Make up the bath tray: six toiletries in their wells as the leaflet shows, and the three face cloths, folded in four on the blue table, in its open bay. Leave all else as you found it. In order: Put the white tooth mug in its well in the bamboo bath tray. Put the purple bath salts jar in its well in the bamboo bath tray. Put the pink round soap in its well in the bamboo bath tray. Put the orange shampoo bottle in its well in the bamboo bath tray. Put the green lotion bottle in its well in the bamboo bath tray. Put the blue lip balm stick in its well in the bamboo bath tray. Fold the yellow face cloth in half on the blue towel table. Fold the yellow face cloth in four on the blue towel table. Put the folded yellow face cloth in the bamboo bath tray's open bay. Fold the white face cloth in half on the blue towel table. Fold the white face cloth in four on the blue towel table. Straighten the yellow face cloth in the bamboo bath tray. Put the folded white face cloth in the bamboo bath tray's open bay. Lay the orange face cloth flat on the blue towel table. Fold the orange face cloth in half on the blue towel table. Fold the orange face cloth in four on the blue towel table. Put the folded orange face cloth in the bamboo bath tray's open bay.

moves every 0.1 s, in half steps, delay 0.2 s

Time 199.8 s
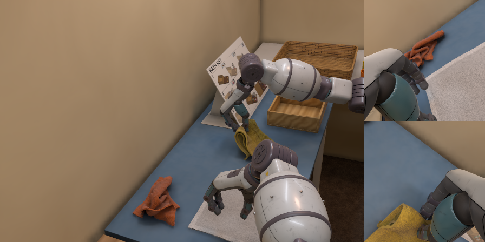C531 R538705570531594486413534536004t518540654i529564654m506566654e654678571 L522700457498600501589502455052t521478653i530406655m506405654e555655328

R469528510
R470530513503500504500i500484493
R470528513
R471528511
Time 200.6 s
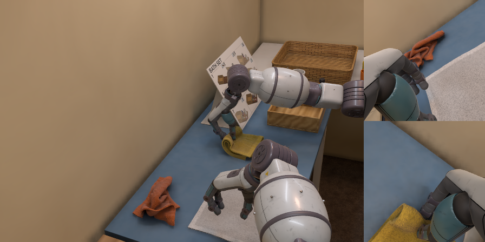C531 R527716574530595487413532537004t518540654i530564655m506566654e647679567 L522700457498600501589502455052t521478653i530406655m506405654e555655328

hold
hold
hold
R497498501t506524492i499488495m501495497
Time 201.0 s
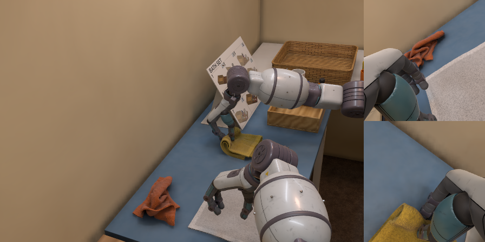C531 R527716574529595488412531537004t518540654i530564655m506566654e647679567 L522700457498600501589502455052t521478653i530406655m506405654e555655328

Rt504506497i500507500m500510500
R497496501t503484500i500523501m500525501
Rt503476500i500529500m500529500
R497498501t502474500i500523499m500522499
R497498501t501488500i500515499m500510499
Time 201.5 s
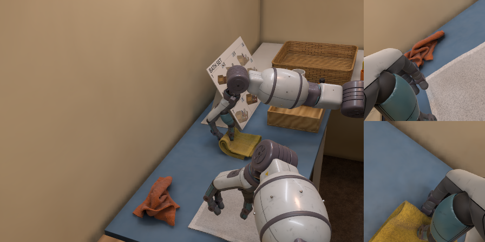C531 R527716575529595488412531537016t520539653i530573655m506578655e647679567 L522700457498600501589502455052t521478653i530406655m506405654e555655328

Rt500497500i500506500m500502500
R497498501t500501500
R497498501
R497496501t500501500
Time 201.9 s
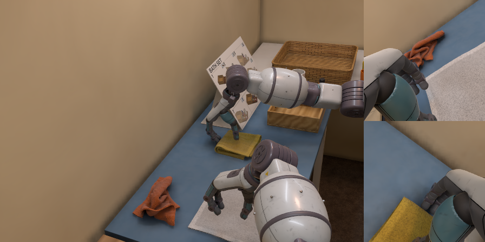C531 R526716575529595488412531537062t521516653i530598655m506599654e646679567 L522700457498600501589502455052t521478653i530406655m506405654e555655328

hold
R499498502
hold
hold
